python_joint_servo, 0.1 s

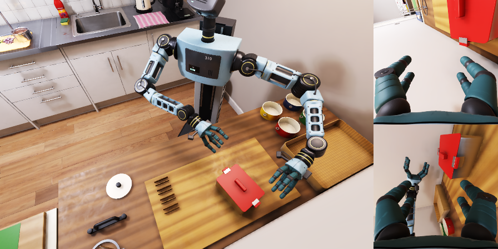R joints 57 11 -79 94 -143 21 22, 464 233 990, 33 92 -24, -8 -22 -97, 90, tips 19 -53 131, 19 53 131, -19 53 131, -19 -53 131. L joints 14 87 -23 80 156 -35 -93, 582 494 1021, 84 -41 -35, -19 38 -91, 90, tips 18 53 131, 19 -53 131, -19 -53 131, -19 52 131. Torso joints 682. Base. Camera 930 281 1706, -56 -26 -79, -41 91 -1
right.servo_j([1.001, 0.200, -1.372, 1.649, -2.496, 0.364, 0.383])
right.gripper.move(0.090)
right.move_thumb(0.019, -0.053, 0.131)
right.move_index(0.019, 0.053, 0.131)
right.move_middle(-0.019, 0.053, 0.131)
right.move_ring(-0.019, -0.053, 0.131)
left.servo_j([0.238, 1.512, -0.395, 1.397, 2.731, -0.613, -1.616])
left.gripper.move(0.090)
left.move_thumb(0.018, 0.053, 0.131)
left.move_index(0.019, -0.053, 0.131)
left.move_middle(-0.019, -0.053, 0.131)
left.move_ring(-0.019, 0.052, 0.131)
torso.move(0.682)
base.move(0.000, 0.000, 0.000)

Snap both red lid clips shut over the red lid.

right.servo_j([1.008, 0.228, -1.358, 1.699, -2.489, 0.392, 0.390])
left.servo_j([0.291, 1.591, -0.492, 1.448, 2.850, -0.585, -1.668])
left.move_ring(-0.019, 0.053, 0.131)
